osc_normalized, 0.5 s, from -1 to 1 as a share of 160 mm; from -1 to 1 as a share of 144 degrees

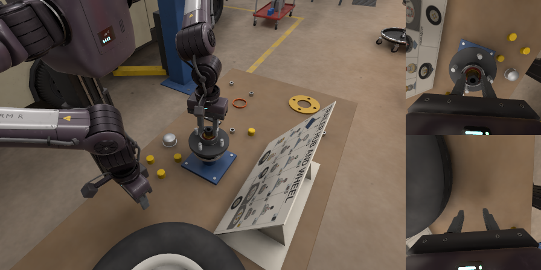R 343 -344 97, 0 1 -100, -91 41 0, 44. L 465 -89 164, 0 0 -100, -100 1 0, 34. Base. Camera 634 -582 664, -25 66 -71, 95 32 -4

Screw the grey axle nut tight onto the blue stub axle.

[0.000, 0.000, 0.000, 0.000, 0.000, 0.000, 0.20, 0.000, 0.000, 0.001, 0.002, -0.002, 0.437, 0.38, 0.000, 0.000, 0.000]
